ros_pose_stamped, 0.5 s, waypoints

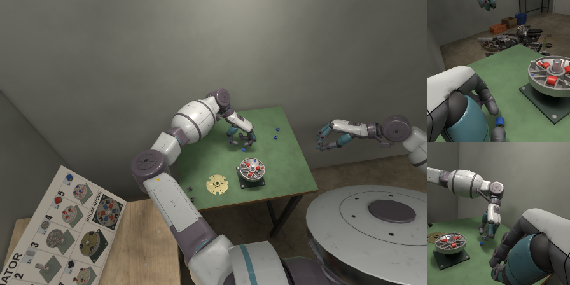R 564 -223 185, -8 50 -86, 75 60 28, 0, tips 20 51 153, 30 65 154, 5 64 154. L 712 68 37, -35 7 -93, 19 98 1, 12, tips 24 -36 133, 26 -81 136, 9 -54 93. Base. Camera 45 285 1029, 58 -8 -81, -13 -99 0
right_pose: {position: {x: 0.5645, y: -0.2225, z: 0.1851}, orientation: {x: -0.387, y: -0.884, z: -0.220, w: 0.142}}
right_gripper: {position: 0.0000}
right_thumb: {thumb_x: 0.0204, thumb_y: 0.0512, thumb_z: 0.1526}
right_index: {index_x: 0.0305, index_y: 0.0654, index_z: 0.1544}
right_middle: {middle_x: 0.0055, middle_y: 0.0637, middle_z: 0.1543}
left_pose: {position: {x: 0.7122, y: 0.0675, z: 0.0367}, orientation: {x: -0.094, y: -0.979, z: -0.021, w: 0.179}}
left_gripper: {position: 0.0115}
left_thumb: {thumb_x: 0.0240, thumb_y: -0.0358, thumb_z: 0.1333}
left_index: {index_x: 0.0261, index_y: -0.0812, index_z: 0.1357}
left_middle: {middle_x: 0.0086, middle_y: -0.0543, middle_z: 0.0928}
base: {forward: 0.0000, left: 0.0000, turn_left: 0.000}

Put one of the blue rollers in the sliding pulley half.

right_pose: {position: {x: 0.5646, y: -0.2224, z: 0.1849}, orientation: {x: -0.387, y: -0.884, z: -0.221, w: 0.143}}
right_thumb: {thumb_x: 0.0213, thumb_y: 0.0540, thumb_z: 0.1525}
right_index: {index_x: 0.0300, index_y: 0.0624, index_z: 0.1536}
right_middle: {middle_x: 0.0060, middle_y: 0.0628, middle_z: 0.1537}
left_pose: {position: {x: 0.7126, y: 0.0685, z: 0.0328}, orientation: {x: -0.221, y: -0.963, z: -0.045, w: 0.150}}
left_gripper: {position: 0.0120}
left_thumb: {thumb_x: 0.0241, thumb_y: -0.0359, thumb_z: 0.1333}
left_index: {index_x: 0.0257, index_y: -0.0814, index_z: 0.1357}
left_middle: {middle_x: 0.0086, middle_y: -0.0544, middle_z: 0.0925}
base: {forward: 0.0000, left: 0.0002, turn_left: 0.000}
